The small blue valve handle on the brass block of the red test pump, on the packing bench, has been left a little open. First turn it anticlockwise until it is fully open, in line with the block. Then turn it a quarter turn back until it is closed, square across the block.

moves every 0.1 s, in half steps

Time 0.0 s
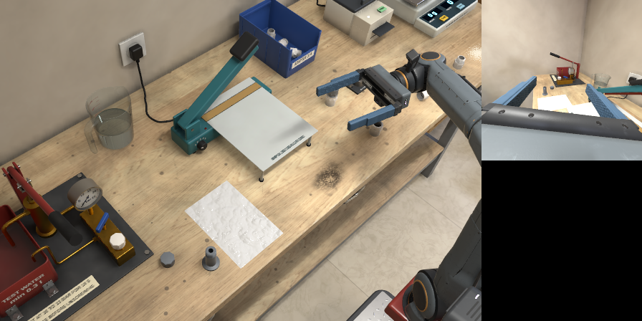C552 R567713457409507458459511590128e642688384

R500500500500500500460
R487502494503498498460
R468504486511496496460
R444508477519494493500
R429512471525494492500
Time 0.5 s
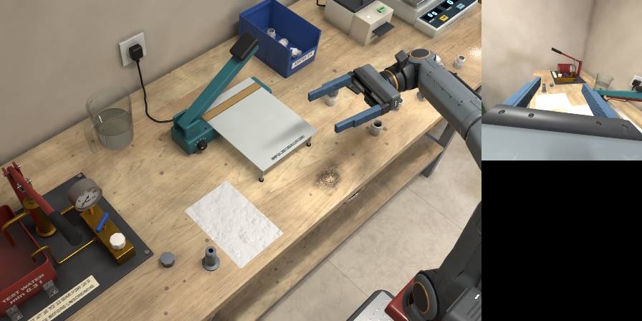C552 R558714453411514456456503590096e642688383

R416514464529492490460
R407514462531492489460
R404518460532492488460
R404518460532492488460
R405518462531492489500
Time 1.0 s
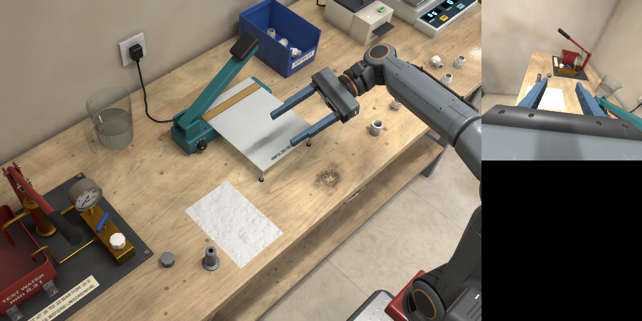C552 R534719443418536456448484584063e640687381

R405520462531492489460
R405520462531492489480
R405520462532492490500
R406522463532492490500
R406522463532494490500
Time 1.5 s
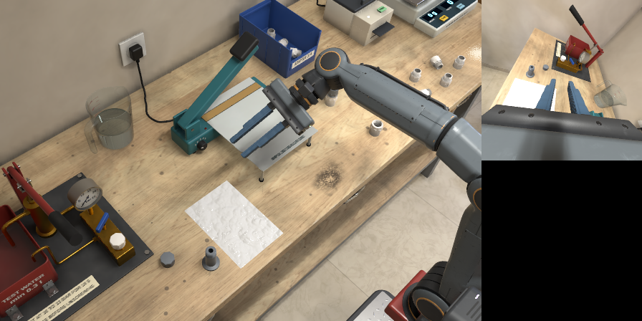C552 R508724432426556462439467572032e635688384

R404524464531494489500
R404524464532492488500
R404526464532490488500
R407526465532490490500
R405528466532492490500
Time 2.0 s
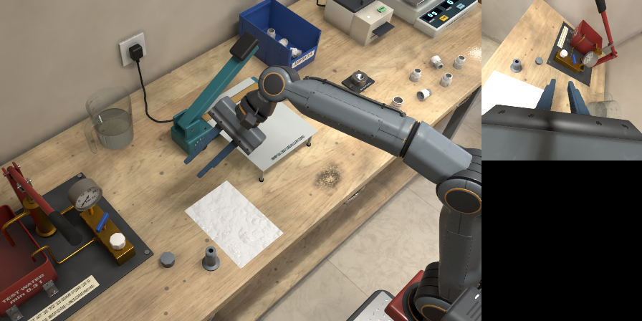C552 R483731423436573475429456555032e621690389

R406528468533492489500
R407530469535490488500
R409532473535490488500
R415532474533490489500
R418532477533492489500
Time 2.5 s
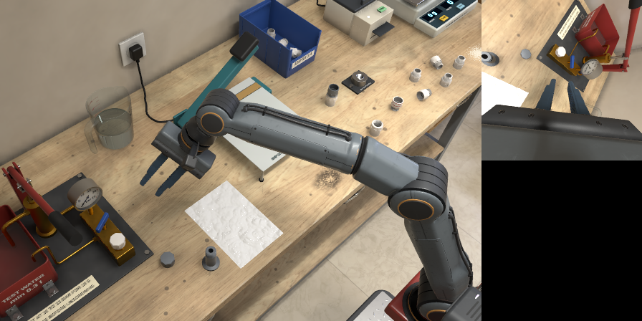C552 R459739415446584495420451533032e598698389

R424530478525494492500
R427530479516496495500
R440528485509498499500
R453524488
R473512493
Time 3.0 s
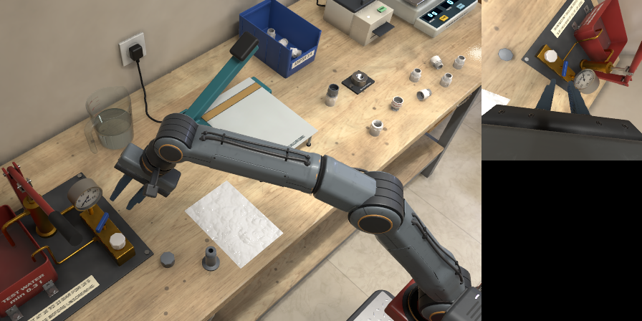C552 R444746411449586503417450525032e580709388

hold
hold
R500500500
hold
R493510500
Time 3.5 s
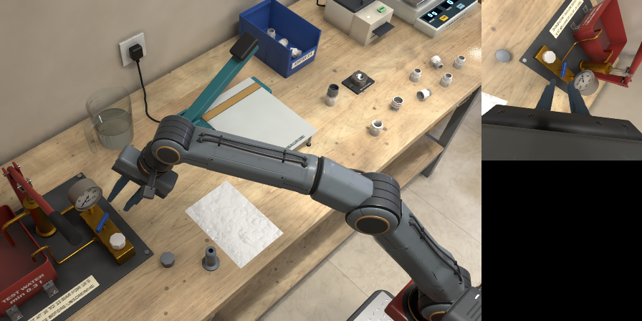C552 R442747410449586503417450525032e579710388

R481528500
R468546498499502498500
R463554497500504500500
R465552496
R473542498
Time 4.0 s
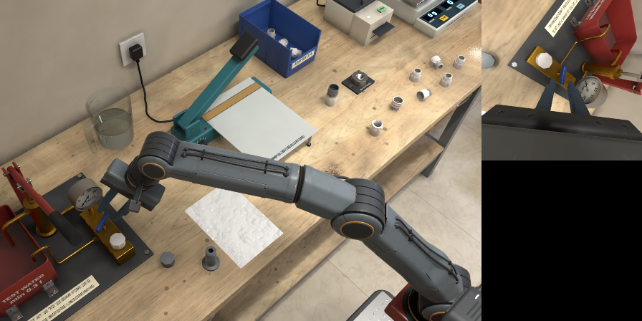C552 R434759410449586504418450527032e572716388

R479530501
R487520501
R493510500
hold
R500500500
hold
R500500500500500500468
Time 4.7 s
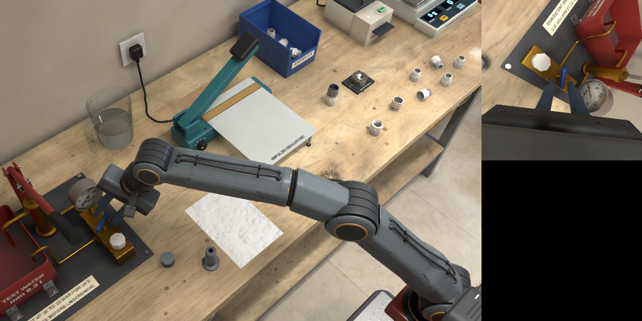C552 R431763410449586504418450527032e569718388

hold
hold
hold
hold
hold
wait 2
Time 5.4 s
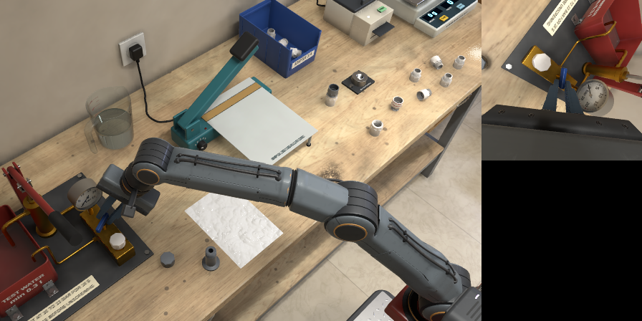C552 R431763410450586504417450527016e569719388

R497498502504490500500
R495498503510480501500
R490498503516470500500
R486498504522466501500
R485498502522464501500
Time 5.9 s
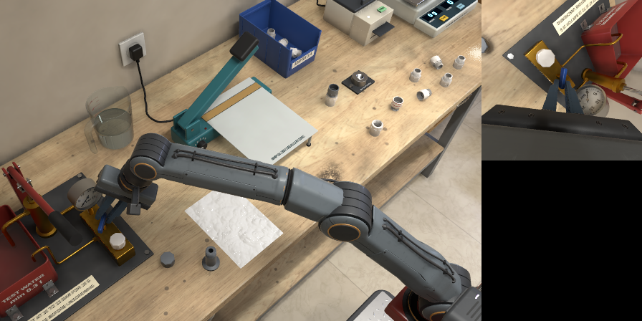C552 R430763410450587500413450505017e567721390

R484500500523464503500
R484500500524464504500
R483500499524464504500
R485500498521464504500
R484500496521464504500
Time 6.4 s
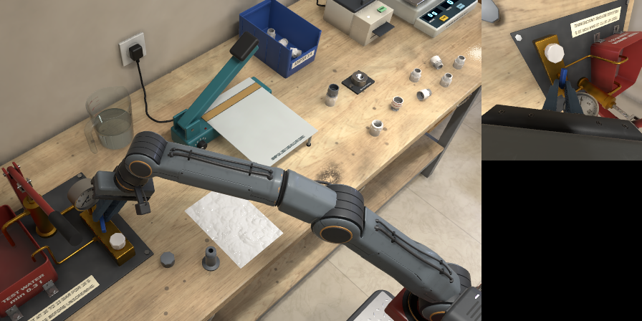C552 R429763410451587499417453471016e564725390

R484500496522462505500
R483500494522462505500
R484500493520464507500
R484500493519464508500
R486500492516470507500
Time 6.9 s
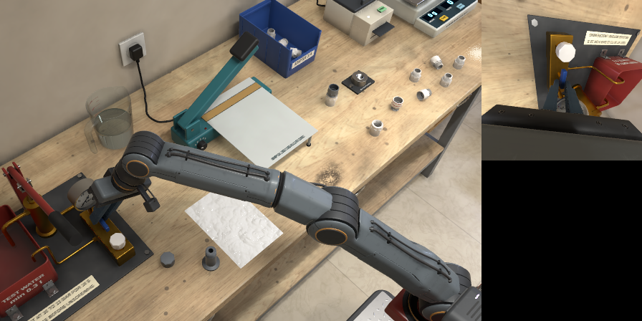C552 R427763409451587498431460439015e562728391

R487502494513476506500
R487502494
hold
hold
R491500496497502507500
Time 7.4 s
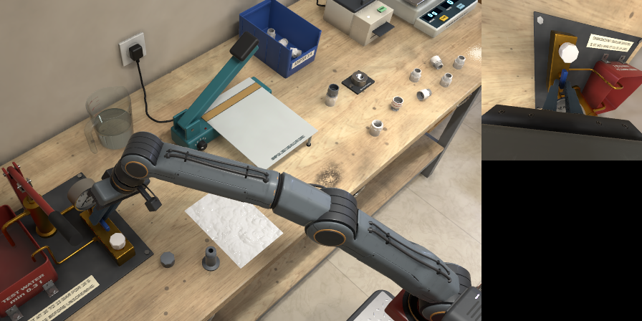C552 R427763409452588498434463435016e561729391

R494500501492512507500
R498500504485522507500
R503500505481528504500
R506502506479536503500
R508500505479538501500
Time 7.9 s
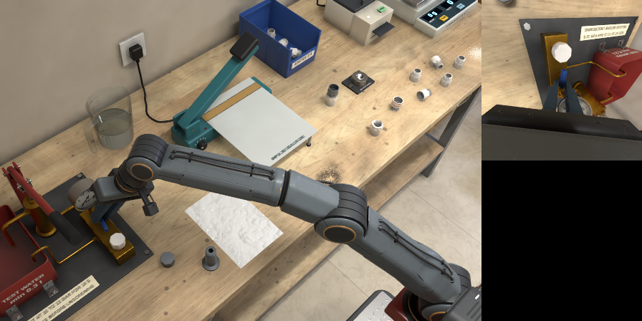C552 R428763409449586500423454456016e565723390

R509500507478538499500
R510500505478536499500
R510500505479536501500
R512500504479536501500
R513500502478536499500
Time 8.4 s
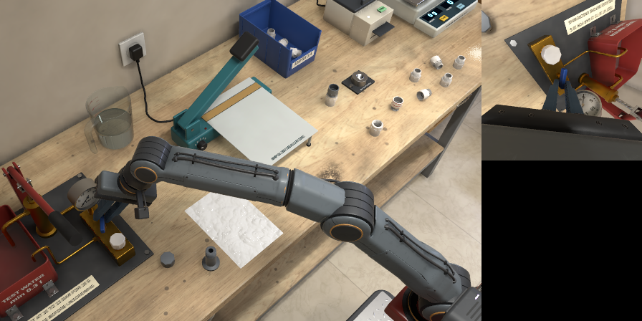C552 R429763410449586503415449490017e568720389

R513500502478536499500
R513498502479534501500
R513498499479536501500
R512498497479536501500
R514498496478534499500
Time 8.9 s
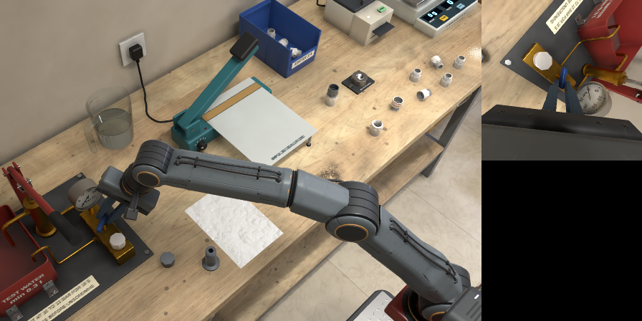C552 R431763410449586506417449523017e570718388

R514498496477534500500
R514498496478534502500
R513498495479536503500
R513496495479536503500
R512496493479534503500
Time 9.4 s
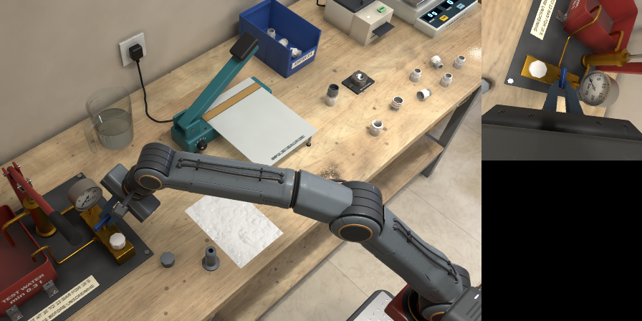C552 R433763409449586507428454552016e571717387

R512496493480532502500
R512496493483528503500
R510496494486522504500
R510496494489512502500
R509496495
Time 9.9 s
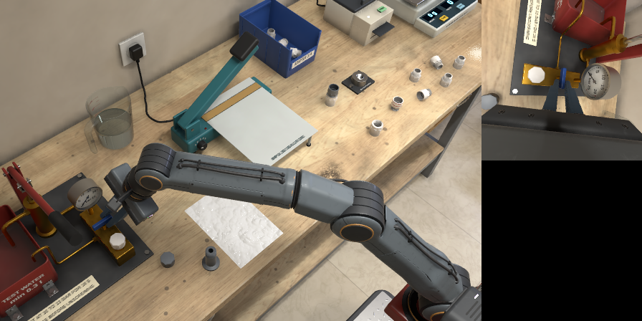C552 R433763409450586507441460570016e572716387

hold
hold
R502498499500500500500
hold
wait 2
R500500500500500500500
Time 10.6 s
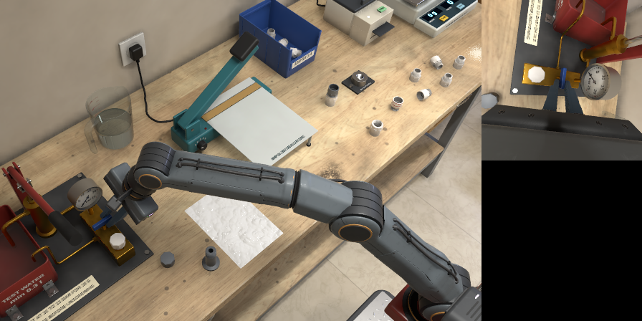C552 R433763409450587506440461569015e571717387

hold
hold
hold
R500500500500500500500
hold
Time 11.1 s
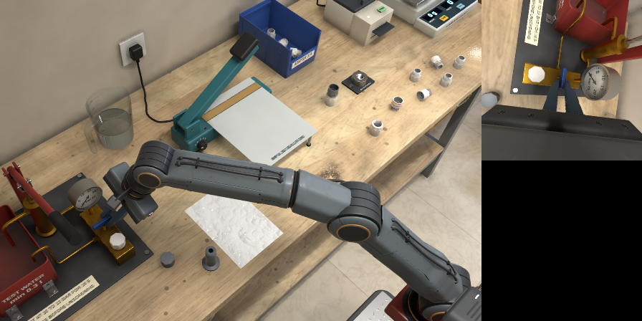C552 R433763409451587505439462569015e570717387

hold
hold
R503498498502504503517
R507496496500506504500
R509494495
R510492497501504502500
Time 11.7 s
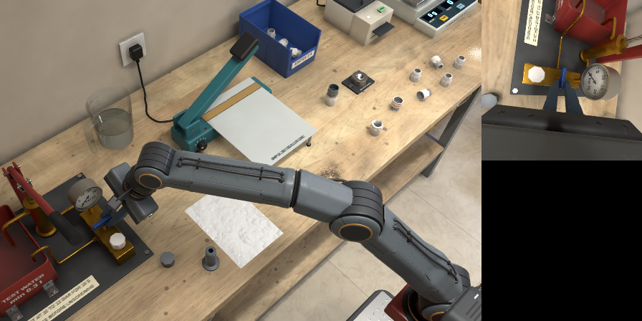C552 R433764409451587506440461570019e571716387

R506490499502502503500
R503492501501500502500
R510484501
R521466499
R533442497
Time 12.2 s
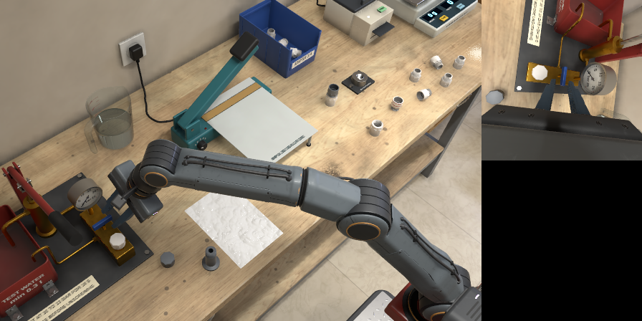C552 R437759408450586507440460570032e575713386

R541424494
R547416493
R548420495502500499500
R541430494
R530448496
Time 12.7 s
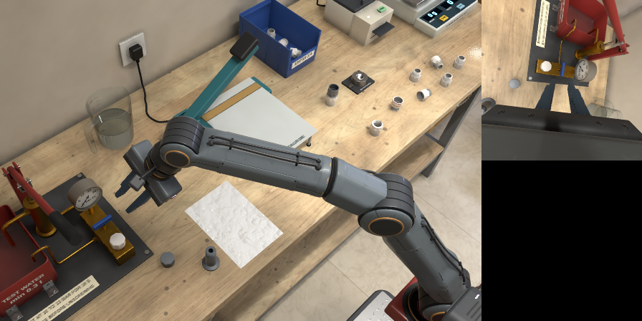C552 R448739406449586507441459569032e584706385

R515474498
hold
hold
R500500500
hold
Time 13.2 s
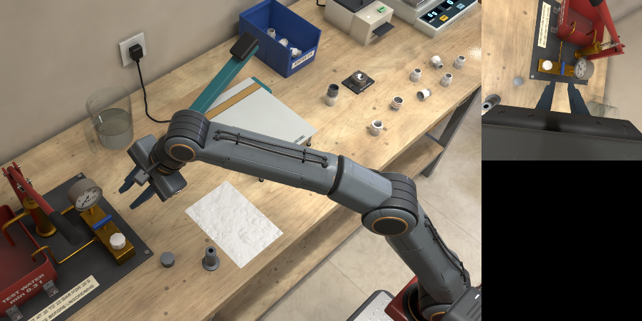C552 R450735406450586507440459569032e585705385

hold
hold
hold
hold
hold
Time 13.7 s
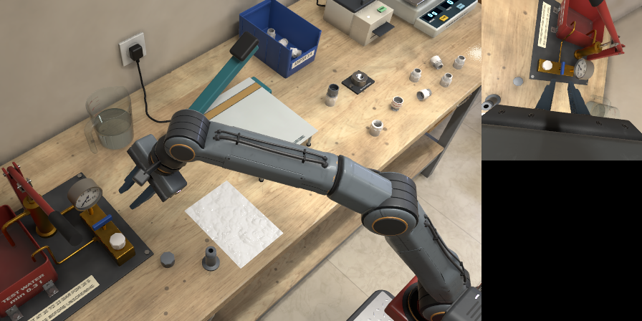C552 R450735406450586507440459569032e585705385

done
